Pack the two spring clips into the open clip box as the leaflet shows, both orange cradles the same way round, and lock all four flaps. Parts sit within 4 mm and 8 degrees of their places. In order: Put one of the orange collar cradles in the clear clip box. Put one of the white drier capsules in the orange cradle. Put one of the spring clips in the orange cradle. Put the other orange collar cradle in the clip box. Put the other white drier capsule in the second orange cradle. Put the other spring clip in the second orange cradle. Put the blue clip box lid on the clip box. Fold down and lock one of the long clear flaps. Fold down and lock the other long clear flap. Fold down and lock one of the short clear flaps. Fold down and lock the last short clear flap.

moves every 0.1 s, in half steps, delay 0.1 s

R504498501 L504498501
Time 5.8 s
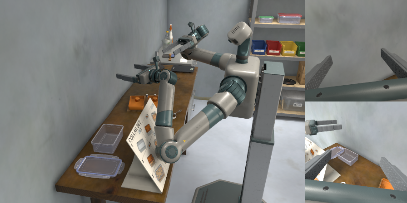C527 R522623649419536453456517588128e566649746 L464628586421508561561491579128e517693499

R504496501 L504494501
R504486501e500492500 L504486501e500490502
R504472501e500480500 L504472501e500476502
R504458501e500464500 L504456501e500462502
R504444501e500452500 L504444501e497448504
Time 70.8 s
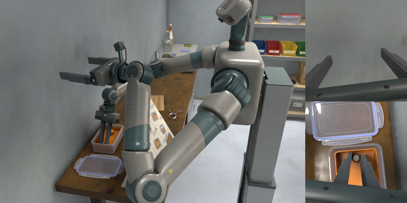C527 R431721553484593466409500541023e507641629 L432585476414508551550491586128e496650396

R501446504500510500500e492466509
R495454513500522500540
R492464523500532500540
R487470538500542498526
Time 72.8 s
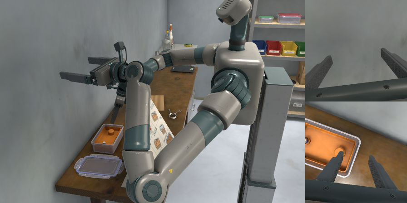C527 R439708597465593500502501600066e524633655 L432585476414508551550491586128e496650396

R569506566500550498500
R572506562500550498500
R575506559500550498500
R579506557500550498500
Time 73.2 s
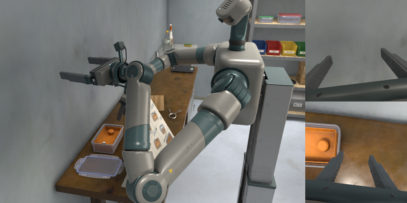C527 R450710608467594510530501596066e532634661 L432585476414508551550491586128e496650396

R581506556500550498500
R584508554500550498500e542504526
R586508553500550498500
R586508551500550498500
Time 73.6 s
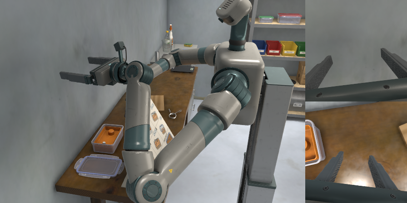C527 R463711617472594518555500583066e540636666 L432585476414508551550491586128e496650396

R589508547498550498500
R589508547498550498500
R590508543498550498500
R592510541500550498500
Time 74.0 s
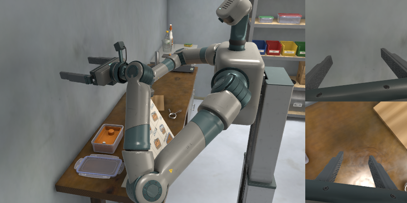C527 R477712625479594525577501564066e548637671 L432585476414508551550491586128e496650396

R592510539500550498500
R593510538500550500500e549498521
R593510538498550500500
R593510536498550500500
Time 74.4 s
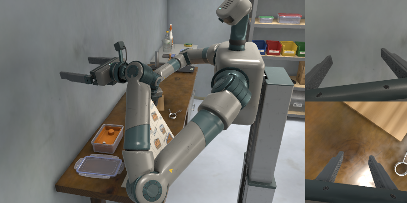C527 R492714631487595529592500540066e557637674 L432585476414508551550491586128e496650396

R591512533498550498500
R592512531498550498500
R590512531498550498500
R588514529500550500500
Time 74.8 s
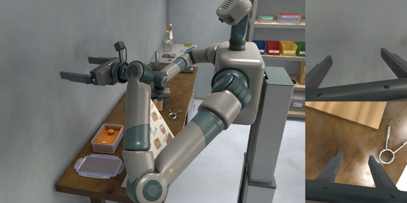C527 R507716637496595531599501512066e566637678 L432584476414508551550491586128e496650396

R586516528500550500500
R583516525500550500500
R577518524498550500500
R563518520498544500500
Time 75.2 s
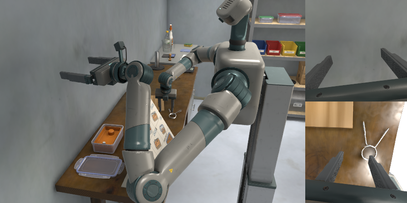C527 R521719642504595530599501484066e576636680 L432584476414508551550491586128e496650397

R548518517498538500500
R531514510500526500500
hold
R508502501500506500500
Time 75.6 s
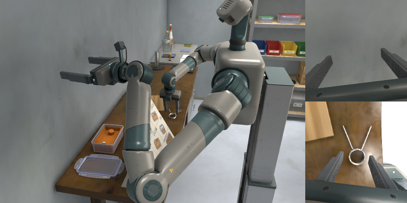C527 R530722645511595528592500462066e582635682 L432584476414508551550491586128e496650397

hold
hold
hold
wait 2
R501500496e488498498
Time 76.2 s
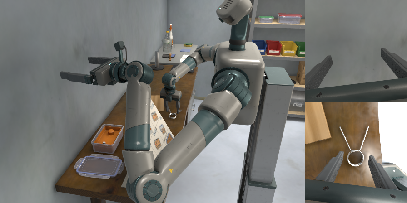C527 R531723645512595527591500459066e583635682 L432584476414508551550491586128e496650397

hold
hold
hold
hold
